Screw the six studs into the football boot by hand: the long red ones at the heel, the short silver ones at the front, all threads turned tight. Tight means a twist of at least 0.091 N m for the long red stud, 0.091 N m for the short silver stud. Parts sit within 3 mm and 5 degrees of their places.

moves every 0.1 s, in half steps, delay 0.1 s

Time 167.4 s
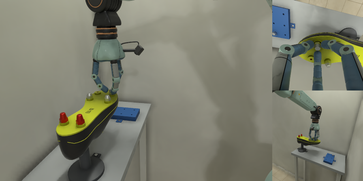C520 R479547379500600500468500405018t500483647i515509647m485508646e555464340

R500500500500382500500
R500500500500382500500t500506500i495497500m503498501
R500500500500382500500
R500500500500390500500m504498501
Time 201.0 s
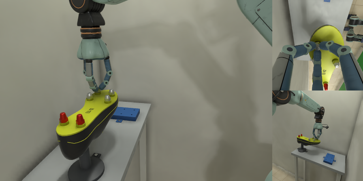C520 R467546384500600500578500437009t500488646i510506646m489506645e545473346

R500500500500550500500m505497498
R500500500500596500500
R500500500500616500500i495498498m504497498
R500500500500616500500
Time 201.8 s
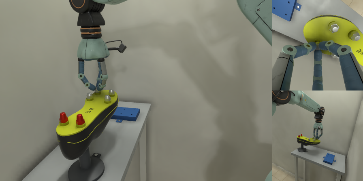C520 R467546384500600500453500412008t500488645i510505646m490507645e545472346

R498502501498618501500
R498502501498620501500
R498502501500620500500
R498502501500618500500
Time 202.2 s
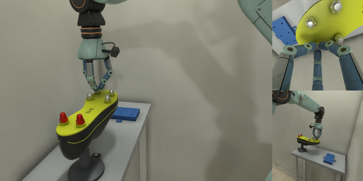C520 R467546384500600500402500482008t500488645i510505646m489506645e545473346

R500502500500618500500
R500502500500620500500
R498502501500620500500
R500502500500618500500
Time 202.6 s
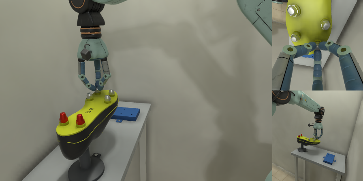C520 R467546384500600500425500566008t500488645i510505646m489506645e544473346

R501502502501618502500t500504498i495500498
R501502502501620502500
R500502500498618501500
R500502500498618501500
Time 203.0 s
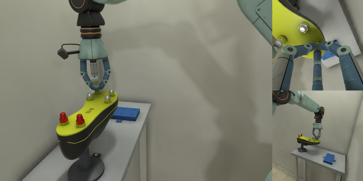C520 R467546384500600500505500600008t500489645i510506646m489506645e545473346

R500502500500618500500
R500502500500620500500
R500502500500620500500
R500502500500620500500
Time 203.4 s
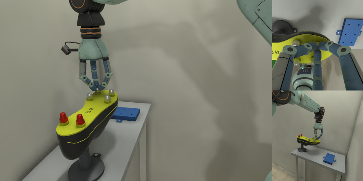C520 R467546384500600500581500559008t500489645i510506646m489506645e544473346

R500502500500620500500
R500502500500608500500t500503499i496500498m503497498
R500502500500566500500t500501500i499500500m501499500
R500502500500512500500t500499500i501501500m499501500
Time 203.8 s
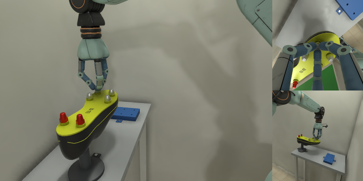C520 R467546384500600500598500480008t500489645i510506646m489506645e544473346

R500502500500452500500t500497500i503501500m497502500
R500502500500404500500i502501500
R500500500500386500500m498501500
R500500500500382500500t500499500i502501500
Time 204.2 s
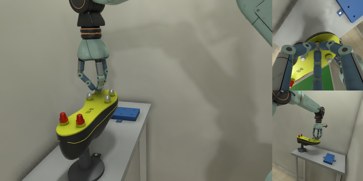C520 R467547384500600500597500525013t500486646i512507646m487508645e544473346

R500500500500382500500t500498501m499500501
R500500500500382500500i502501501m499501501
R500498500500380500500t500498501i502501501
R500498500500380500500
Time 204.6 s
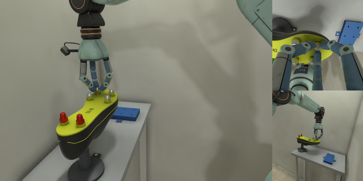C520 R467547384500600500542500591017t500484646i514508646m486508646e545473346

R500500500500380500500t500499500
R500502500500382500500t500499500
R500500500500382500500m499500500
R500500500500382500500
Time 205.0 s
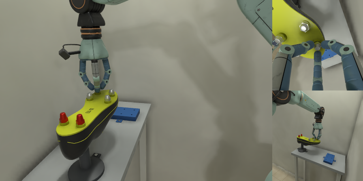C520 R467547384500600500454500589018t500483647i515509647m486509646e545473346

R500500500502382499500
R500500500502380499500
R500500500499380498500
R500500500499384498500
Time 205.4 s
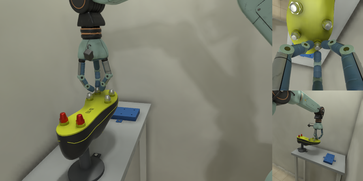C520 R467547384500600500402500520019t500483647i515509647m485509646e545473346

R500500500500382500500
R500500500500382500500
R500500500502380499500
R500500500502380499500
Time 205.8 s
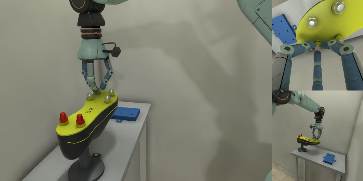C520 R467547384500600500423500436019t500483647i515509647m485509646e545473346

R500500500500382500500
R500500500500382500500
R500500500500380500500
R500500500500382500500t500505500i496497500m504498500
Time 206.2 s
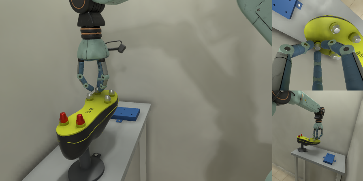C520 R467547384500600500502500400019t500483647i515509647m485509646e545473346

R500500500500382500500
R500500500500392500500t500505500i496497500m504498500
R500500500500430500500t500505500i495497500m504498500
Rt500500499i499500500m504498500
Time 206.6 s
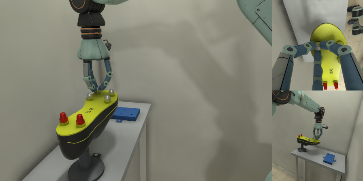C520 R467547384500600500575500434011t500487647i512507647m488507647e545473346

Rt500503498i495497497m504498498
Rt500508496i490494494m510495494
R500502500500508500500t500509496i489493493m511495493
R500500500500550500500t500507497i491494495m509496495
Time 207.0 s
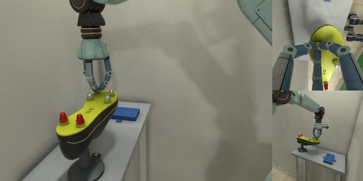C520 R467547384500600500577500437008t500488646i510506647m489506646e545473346

R500500500500594500500t500504498i494495496m506497497
R500502500500616500500i493496496m505497497
R500502500500618500500i493497496
R500500500500618500500m504496497
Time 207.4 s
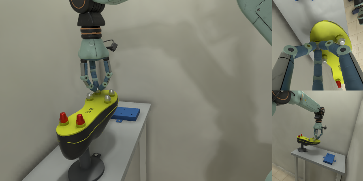C520 R467547384500600500518500402008t500488646i511505646m490507646e545473346

R500500500500618500500i493498497
R500502500500618500500m504495497
R500502500500618500500
R500500500500618500500
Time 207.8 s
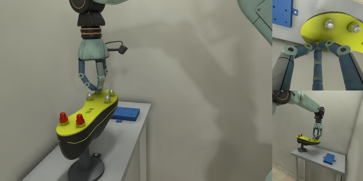C520 R467547384500600500443500417008t500488646i511505646m490506646e545473346

R500500500500620500500
R500502500498618501500
R500502500498620501500
R500500500500620500500
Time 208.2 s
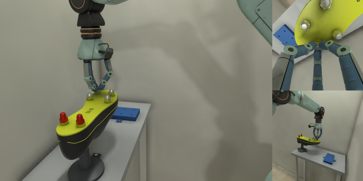C520 R467547384500600500400500504008t500488646i511505646m490506646e545473346

R498500501500618500500
R500502500500618500500
R500502500500618500500
R500500500501618502500
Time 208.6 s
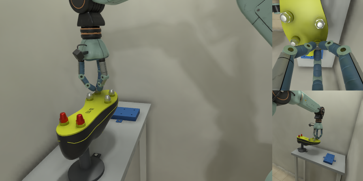C520 R467547384500600500441500581008t500488646i511505646m490506646e544473346

R500500500501620502500
R500502500500620500500
R500502500500618500500t500506498i491497496m505495497
R500500500500620500500
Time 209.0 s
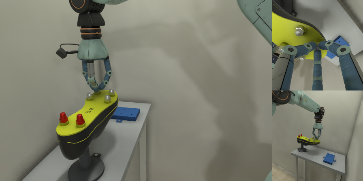C520 R467547384500600500527500596008t500488646i511505646m490506646e544473346

R500500500501618502500
R500502500501618502500
R500502500500620500500
R500502500498618501500
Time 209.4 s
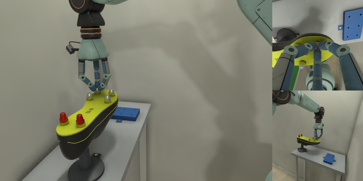C520 R467547384500600500592500539007t500489647i510505646m490505646e544473346

R500502500500610500500t500504498i493498497m505497498
R500502500500568500500t500501499i498499499m502499499
R500502500500514500500t500499500i501500500m499501500
R500502500500454500500t500497500i503502500m497501500
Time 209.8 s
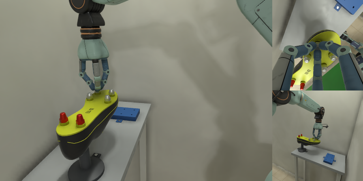C520 R467547384500600500598500478008t500488647i511506647m489506646e544473346

R500502500500406500500t500495500i504503500m495502500
R500500500500388500500t500493500i506504500m494504500
R500500500500386500500t500493500
R500500500500386500500t500497500i503502500m498502501
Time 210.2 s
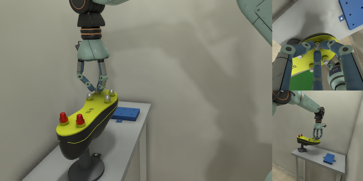C520 R467547384500600500590500544020t500482647i515509647m484509646e545473346

R500500500500384500500
R500500500500384500500t500501500i499500500
R500500500500384500500
R500502500500386500500
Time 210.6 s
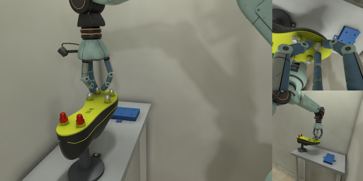C520 R467547384500600500524500597023t500480647i517510647m483510647e545473346

R500504500500386500500
R500506500500386500500
R500508500500386500500
R500506500502384499500
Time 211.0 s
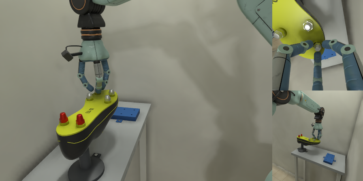C520 R467548384500600500441500581023t500481647i516510647m483510647e545473346

R500504500502392499500
R500502500500434500500
R500500500500478500500
hold
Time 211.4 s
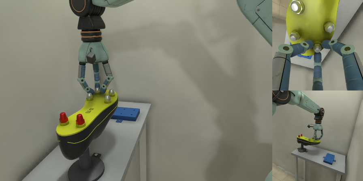C520 R467549384500600500405500533023t500481647i516510647m483510647e545473346

hold
Rt500505500i496497500m505497500
hold
Rt500505500i496497500m505497500
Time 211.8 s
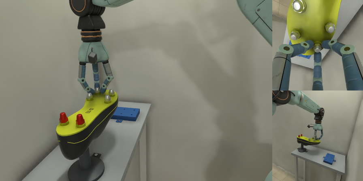C520 R467549384500600500405500531016t500484647i514508647m486508647e545473346

Rt500505500i495497500m505497500
Rt500500499i497499500m501499500
Rt500505497i493496496m508495495
Rt500510494i487492491m514492491
Rt500513494i485491490m516491490
hold
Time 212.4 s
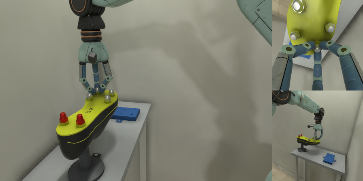C520 R467549384500600500405500531011t500486646i511506646m489507647e544473346

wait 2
Rt500509496i488494493m512492493
hold
R500498500500506500500
R500500500500514500500
R500500500500532500500
R500498500500554500500
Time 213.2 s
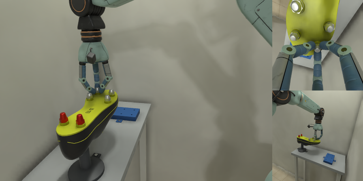C520 R467549384500600500408500539011t500486646i511506646m488507647e544473346

R500500500500576500500
R500500500498592501500t500510495i488493493m513492492
R500500500498598501500t500512494i486492491m515491491
R500500500500600500500t500513493i484491490m516490489
